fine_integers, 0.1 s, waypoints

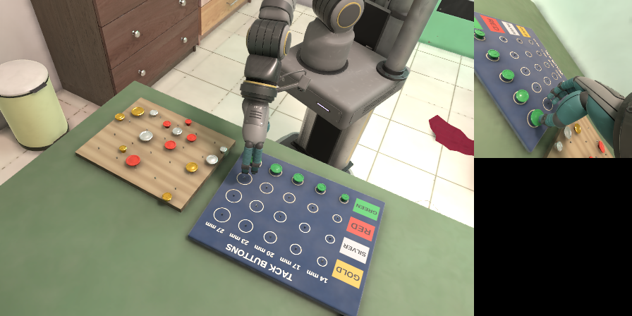R 520 186 43, 3 2 -100, 81 59 3, 32, tips 12 17 105, 20 61 106, 5 61 106. Base. Camera 863 470 553, -48 -45 -75, -74 66 7
52021,18623,4314,14198,27851,448,3228,1234,1653,10516,2005,6138,10553,498,6144,10587,0,0,0

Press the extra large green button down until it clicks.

52424,18887,3116,14192,27897,452,3187,1234,1653,10416,2001,6079,10548,494,6157,10583,-69,38,0
